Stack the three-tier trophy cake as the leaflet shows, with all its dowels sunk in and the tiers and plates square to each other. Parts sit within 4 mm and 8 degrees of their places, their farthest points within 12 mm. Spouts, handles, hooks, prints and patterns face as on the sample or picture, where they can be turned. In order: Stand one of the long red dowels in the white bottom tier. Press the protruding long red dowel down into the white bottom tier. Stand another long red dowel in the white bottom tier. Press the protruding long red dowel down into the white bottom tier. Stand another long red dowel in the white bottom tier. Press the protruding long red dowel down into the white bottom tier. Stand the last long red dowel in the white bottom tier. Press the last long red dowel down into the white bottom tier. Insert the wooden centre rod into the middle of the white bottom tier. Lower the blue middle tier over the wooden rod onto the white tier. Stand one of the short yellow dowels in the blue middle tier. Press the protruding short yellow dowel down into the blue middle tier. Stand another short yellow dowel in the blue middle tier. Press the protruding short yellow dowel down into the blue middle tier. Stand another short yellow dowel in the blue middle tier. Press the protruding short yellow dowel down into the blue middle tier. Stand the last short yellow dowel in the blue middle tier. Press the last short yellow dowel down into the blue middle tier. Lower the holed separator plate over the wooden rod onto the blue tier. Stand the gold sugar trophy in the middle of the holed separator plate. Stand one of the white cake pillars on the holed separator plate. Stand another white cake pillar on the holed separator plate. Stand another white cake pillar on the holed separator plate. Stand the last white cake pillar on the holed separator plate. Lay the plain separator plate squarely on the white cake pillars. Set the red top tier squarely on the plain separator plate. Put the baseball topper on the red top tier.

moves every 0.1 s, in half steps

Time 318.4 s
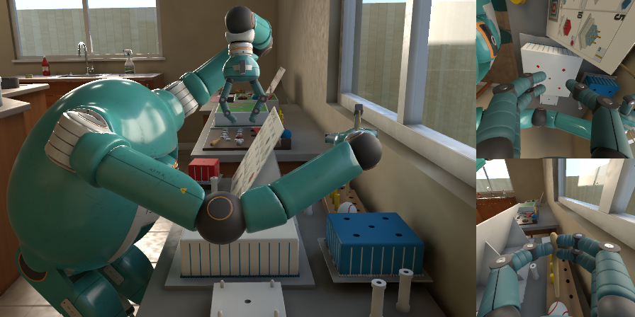C514 R565552505514508599599500486003t500488629i512509630m488508631e490573424 L501542512502598479600500508031t500525646i512477646m488477646e515496598

R408466463500490500500
R404476462500488500500
R402484462500488502500
R400494460498490502500
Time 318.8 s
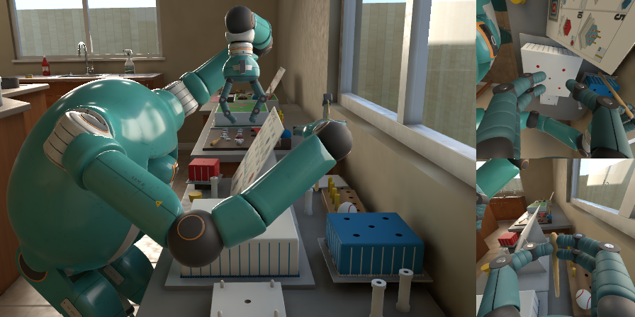C514 R544546497507509599600500493003t500488629i512509630m488508631e480575409 L501542512502598479600500508031t500525646i512477646m488477646e515496598

R400500460498490500500
R400504460500488500500
R402506460500488500500e435516452
R404510460500488500500e431514453
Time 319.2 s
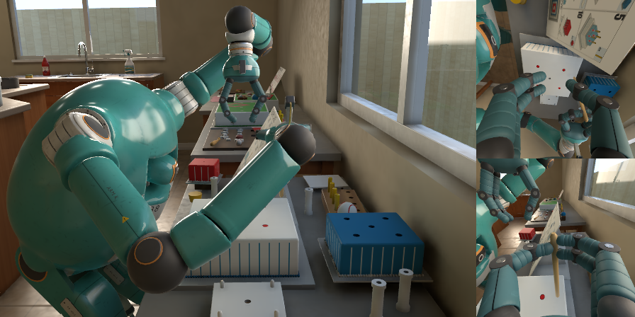C514 R522547488500510599600500500003t500488629i512509630m488508631e466579397 L501542512502598479600500508031t500525646i512477646m488477646e515496598

R406514462500490502500
R416516466500490502500
R429514471500492500500
R452510480500494500500 L500500500
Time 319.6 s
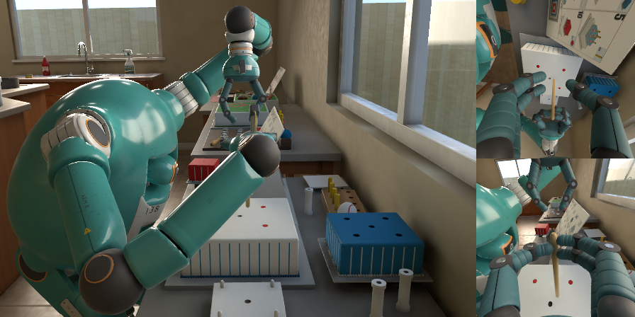C514 R503550480494511599600500506003t500488629i512509630m488508631e451582390 L501542512502598479600500508031t500525646i512477646m488477646e515496598

R469506488500494500500
R487502494
hold
hold
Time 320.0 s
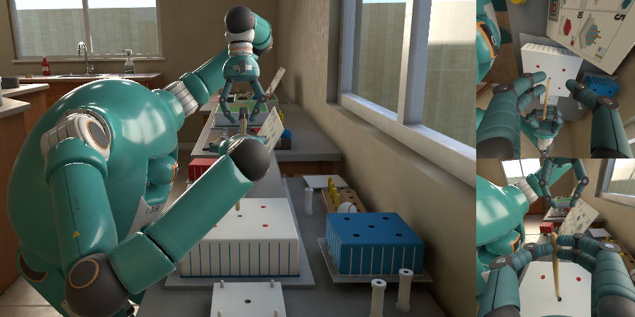C514 R499551479492511599600500508003t500488629i512509630m488508631e448583389 L501542512502598479600500508031t500525646i512477646m488477646e515496598

R502504498
R502508496
R504510497500500498500
R504508497
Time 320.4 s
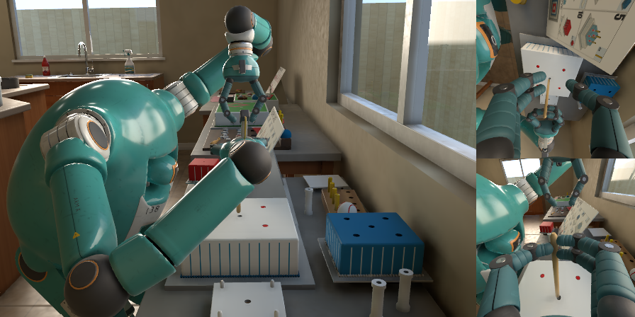C514 R500552478492511599600500508003t500488629i512509630m488508631e447583389 L501542512502598479600499508031t500525646i512477646m488477646e515496598

R502508498
R500508500
R500512500
R500516500
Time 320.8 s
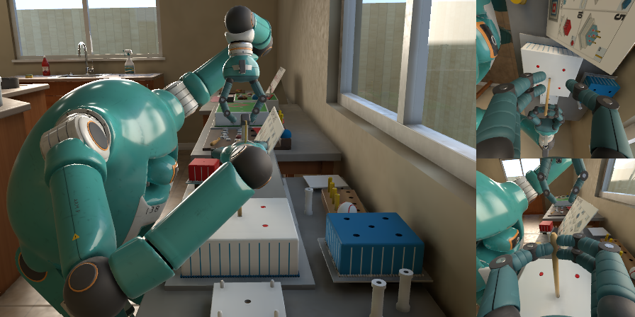C514 R500554478492511599600500508003t500488629i512509630m488508631e447585389 L501542512502598479600499508031t500525646i512477646m488477646e515496598

R500522500
R500528500
R500534500500500500500
R500538500
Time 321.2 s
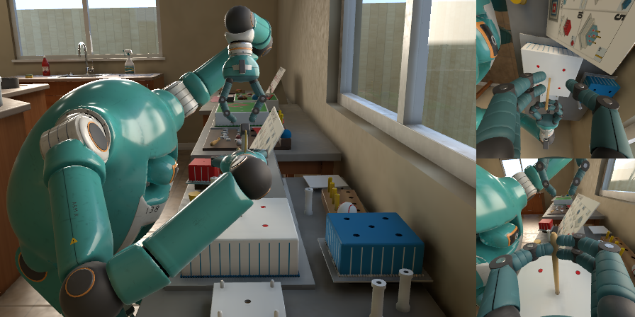C514 R500559478492510599600499508003t500488629i512509630m488508631e445587390 L501542512502598479600499508031t500525646i512477646m488477646e515496598

R500540498
R500540498
R500540500
R500542500
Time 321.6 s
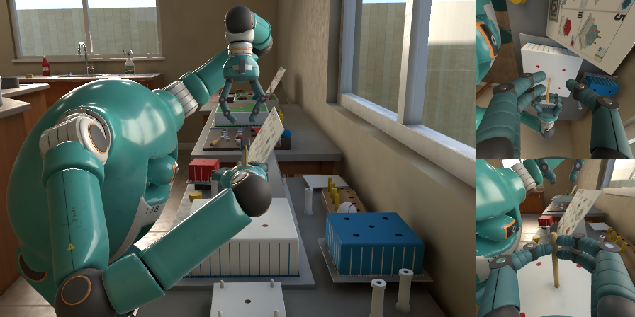C514 R500566478492510599600499508003t500488629i512509630m488508631e442591391 L501542512502598479600499508031t500525646i512477646m488477646e515496598

R500542500
R500540500
R500536500
R500530500e490506501
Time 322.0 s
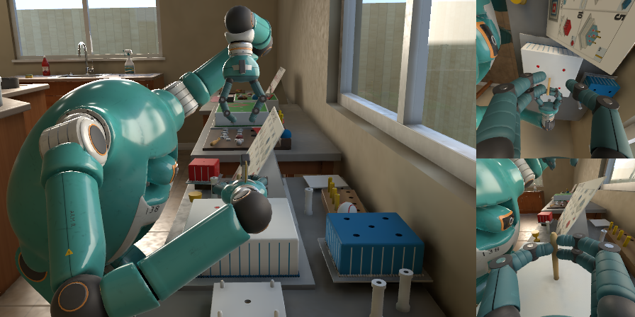C514 R500574478492510599600499508003t500488629i512509630m488508631e439594393 L501542512502598479600499508031t500525646i512477646m488477646e515496598

R500520500
hold
Rt500511494i500490494m500489493
hold
Rt500509495i500491495m500491494
Rt500499504i500501505m500500503
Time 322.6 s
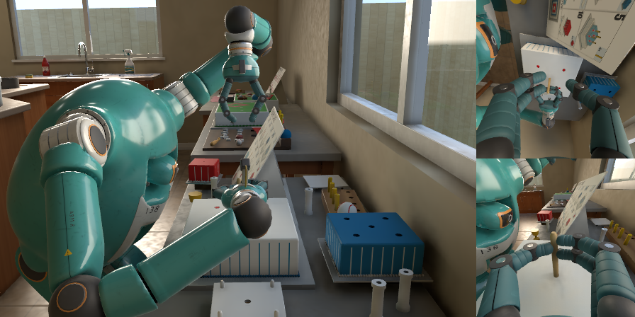C514 R500575478492510599600499508003t500488629i512509630m488508631e439594393 L501542512502598479600499508031t500525646i512477646m488477646e515496598

Rt500468516i500528518m500530517
Rt500433510i500572511m500574510
Rt500420495i500582497m500586496
Rt500441484i500561486m500567482
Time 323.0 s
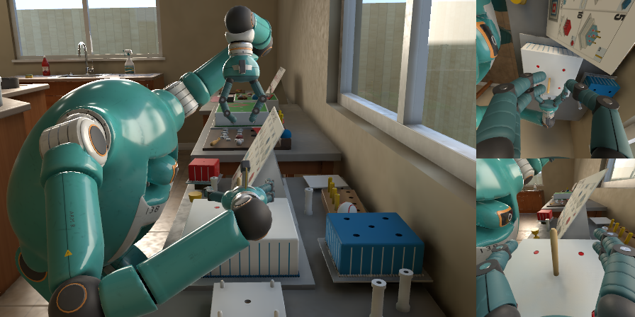C514 R500576478492510599600499508126t500419639i512578644m488581642e439594393 L501542512502598479600500508031t500525646i512477646m488477646e515496598

Rt500467482m500529486
Rt500487490i500517488m500513490
Rt500494495
R500500498i500507495
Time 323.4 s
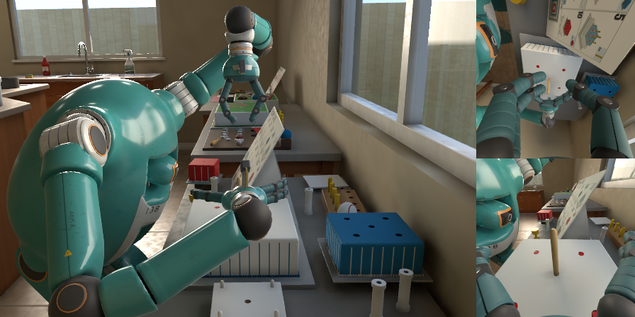C514 R500576478492510599600499508126t500399626i512601629m488600630e439594393 L501542512502598479600499508031t500525646i512477646m488477646e515496598

R501498490
R502496480
R502494470
R502492466
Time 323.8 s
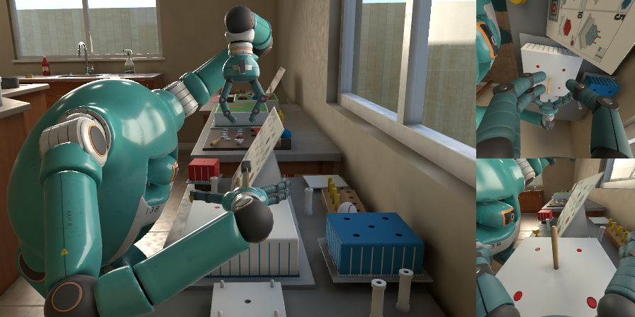C514 R500575473492510599600499508126t500399626i512603628m488600630e438593392 L501542512502598479600500508031t500525646i512477646m488477646e515496598

R502492470502500500500
R502496480
R501498490
hold
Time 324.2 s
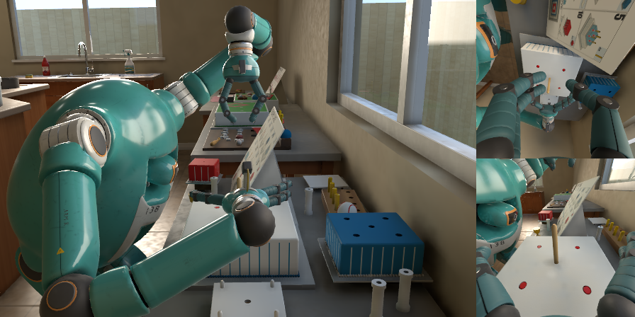C514 R500574469492509599600499508126t500399626i512603628m488600630e437592391 L501542512502598479600500508031t500525646i512477646m488477646e515496598

hold
R513492494492500499500t500502503i500496503m500499501 Lt500504500i500495500m500496500
R528482485484500498500t500503504i500497503m500497503 Lt500513500i500487500m500487500
R547466476474500499500t500502502i500497502m500499501 Lt500520500i500479500m500479500
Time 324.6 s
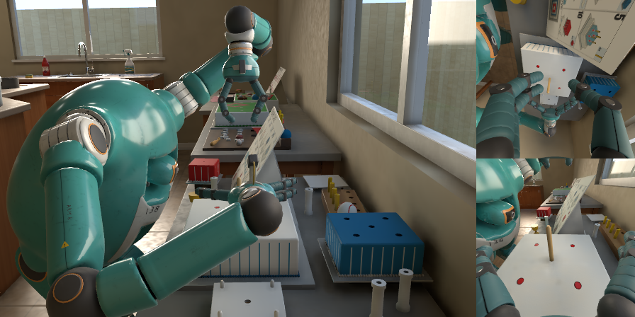C514 R504572467492517598600499508126t500401629i512600631m488599631e440589389 L501542512502598479600499508045t500532646i512470646m488470647e515496598

R564454468466500498500t500506504i500496503m500494504 Lt500525500i500474500m500474500
R579452461458498497500t500500499i500499500m500500499 Lt500527500i500472500m500472500
R585456460454498494500t500499499 Lt500528500i500474500m500473500
R579470463461492489500 Lt500524499i500476498m500476498
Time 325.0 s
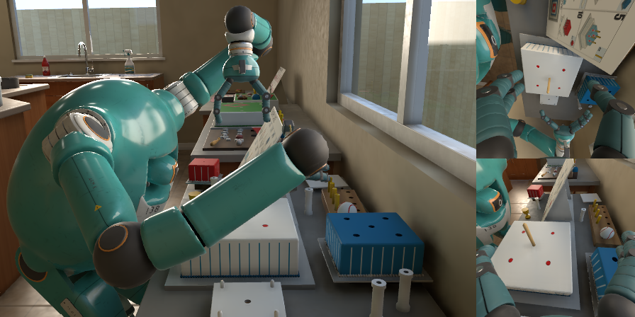C514 R522562458491547588599499510126t500402629i512598631m488597632e459570388 L501542512502598479600499508110t500565646i512438647m488437647e515496598

R566486470470482482500 Lt500524494i500472492m500473492
R549496482483470474500 Lt500526486i500470486m500471486
R533500490496460469500 L502500498t500522485i500474486m500475486
R527506491502456468500e545472532 L507502493t500516488i500484490
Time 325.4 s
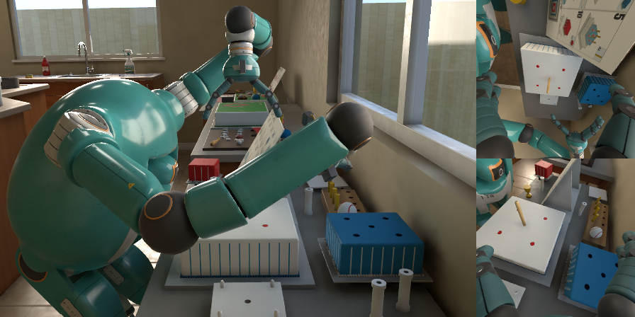C514 R531562454481557580592481535126t500401629i512599631m488597632e474561396 L502542512502598479600499508126t500593634i512405634m488406635e515496598

R527508491502456468500e536454522 L512504483t500509493
R525506491500456468500e534446522 L521506474
R525508493500456468500e533448526 L528508467498502500500m500499499
R527510493502454466500e533446530 L535508460
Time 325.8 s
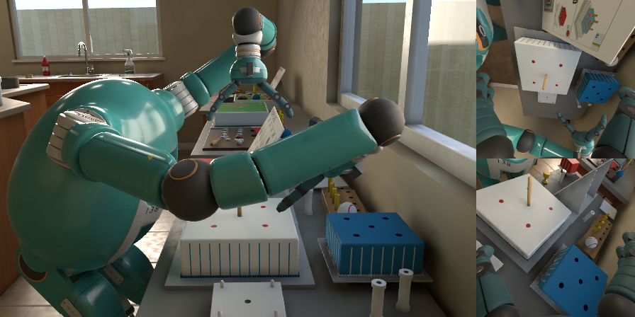C514 R537564452470563572568461562126t500401629i512599631m488597632e482551402 L507543506502598478600500507126t500599629i512402631m488402631e517497593

R527512493502454466500e536452537 L540512454498502500500
R525512491500456466500e532456536 L544516451
R525514493500456468500e531464542 L550520452498502500500
R525516493500454468500e527462544 L552524454498504500500
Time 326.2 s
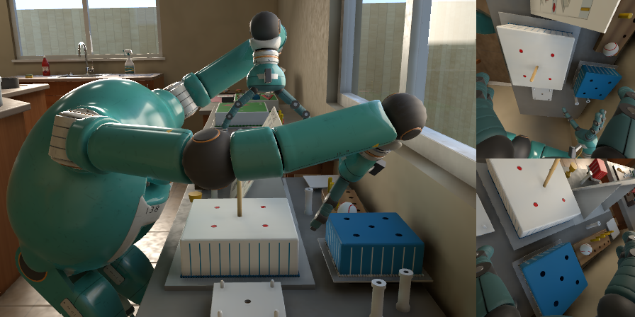C514 R542567450463570561532448579126t500401629i512599631m488597632e489541410 L517547495501597478600500505126t500599629i512401631m488402631e522499584

R527516495502454466500e527464544 L552528456
R527516493502454466500e525468545 L551530458
R525516493500454468500e519476545 L553530460498502498500
R525516493500456468500e519484541 L555536464
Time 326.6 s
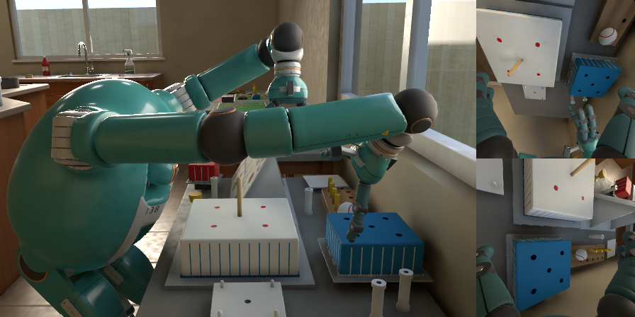C514 R548571449463579549490445583126t500401629i512599631m488597632e495535420 L528554486501597477600500503126t500599629i512401631m488402631e526504576

R525518493502456468500 L554538468498502500500
R525518493502454466500 L554540470498502500500
R525518493500454466500 L553544474498502500500
R523516495500454468500 L553544476498502500500
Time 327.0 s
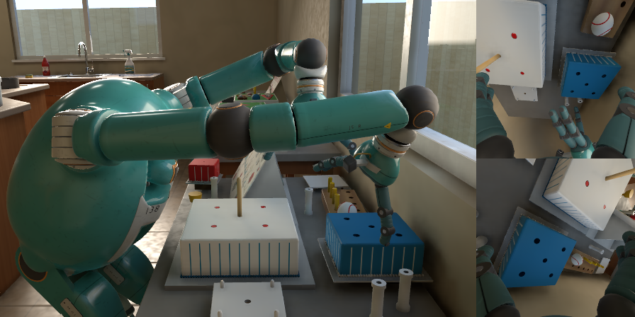C514 R553575447469587538450451572126t500401629i512599631m488597632e497533426 L540563480500597476600500502126t500599629i512401631m488402631e529510569

R523516495502454468500 L553546476498502498500
R525516493502454468500 L553546476498504498500
R523516491502456468500 L553544478
R523518493502456468500 L553544480498502500500
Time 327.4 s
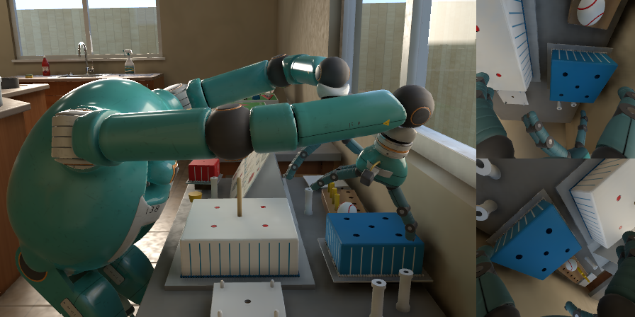C514 R559579445479593530419467548126t500401629i512599631m488597632e497534425 L552573475500597476600500499126t500599629i512401631m488402631e531517562

R523518493502456466500e489500471 L551546480
R523518493500456466500 L547542479498502498500
R521516492500456468500 L540534483498502498500
R519514494501460474500 L534526486
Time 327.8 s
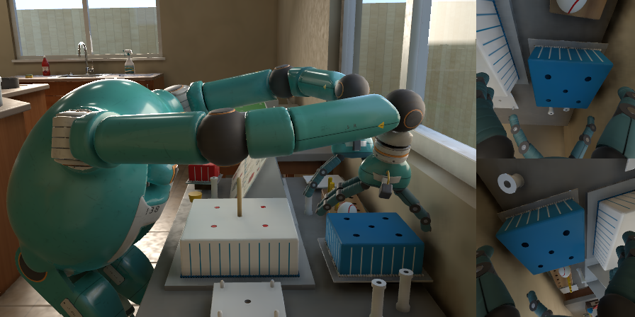C514 R564583443494596526402489517126t500401629i512599631m488597632e494535419 L562582470500597475600500498126t500599629i512401631m488402631e532524556

R517512494503468478500 L527522489
R513510495502478484500 L521518492
R506506497501486490500 L515514494498500500500
R504502500501494494500
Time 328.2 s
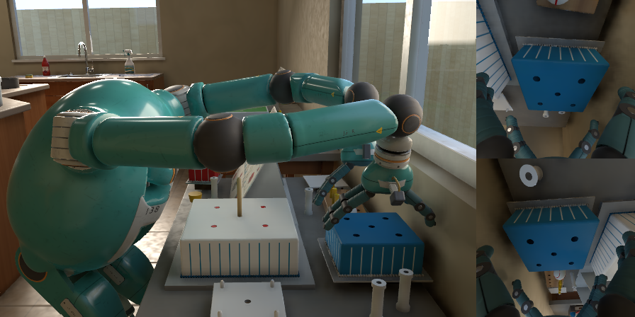C514 R566584443500596526400499502126t500401629i512599631m488597632e493536417 L566585469500597474600500497126t500599629i512401631m488402631e532528552

R500500500 L502500498
hold
R500500500500500500500 L500500500
hold
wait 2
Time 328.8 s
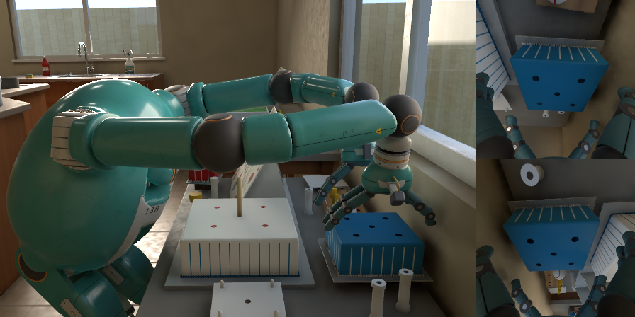C514 R566584443500596526400500502126t500401629i512599631m488597632e493537416 L566585469500597474600499498126t500599629i512401631m488402631e532528552

R504512502 L504512500
R507524505 L508526501
R507534505 L508534499500502500500
R504534502 L504534500
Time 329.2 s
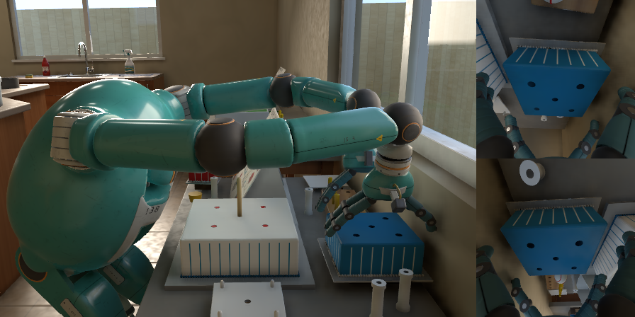C514 R568589444500596526400500502126t500401629i512599631m488597632e493539418 L567590469500597474600500497126t500599629i512401631m488402631e533531551

R502530502 L500532500
R500524500 L500526500
R500514500 L500514500
L500504500
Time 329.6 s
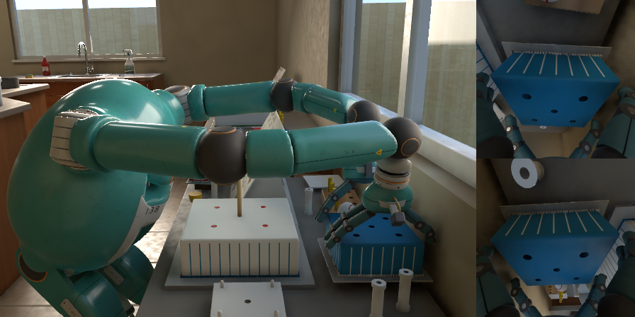C514 R568594444500596526400500502126t500401629i512599631m488597632e493542418 L567595469500596474600500497126t500599629i512401631m488402631e533533551

R500500500
hold
Rt500504504i500495503m500495503 Lt500493505i500504502m500504502
Rm500494503 Lt500493506i500505503m500505503
Rt500505504i500495503m500494503 Lt500493505i500505502m500505503
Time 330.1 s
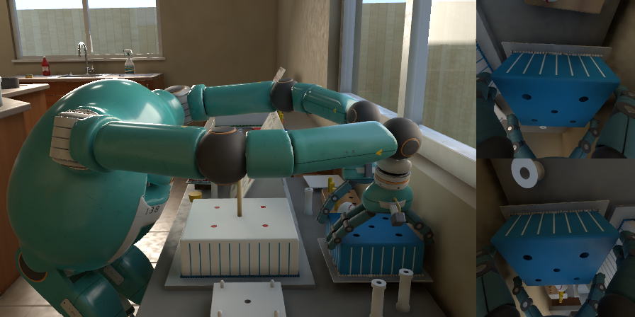C514 R568594444500596526400500502126t500405632i512595633m488593634e493542418 L567595469500596474600499497126t500594633i512405633m488405633e533533551

Rt500506505i500495503m500495504 Lt500495504i500505503m500505503
Rt500506505i500495503m500495504 Lt500494504i500505503m500505503
Rt500505504 Li500505504m500504503
Rt500501500i500498501 Lt500501499i500500499m500506504
Rt500510505i500492504m500492504 Li500499499m500505504
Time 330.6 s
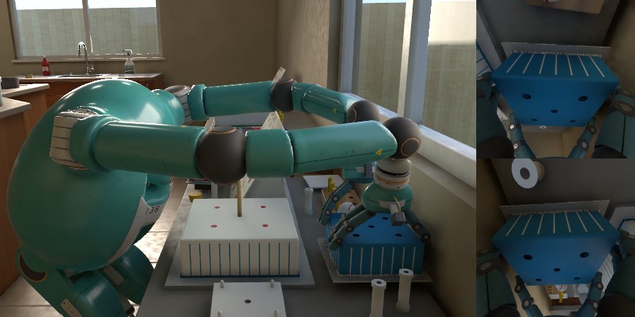C514 R568594444500596526400500502126t500409635i512591636m488589637e493542418 L567595469500596474600499497126t500591635i512409635m488411637e533533551

Rt500520509i500484507m500484507 Lt500495503i500505503m500504502
Rt500529512i500478510m500477509 Lt500483509i500513508m500510505
Ri500480509 Lt500472512i500521510m500518507
Lt500471511i500521509m500520508
L500502498t500472511i500521509
R500494500 L500496498
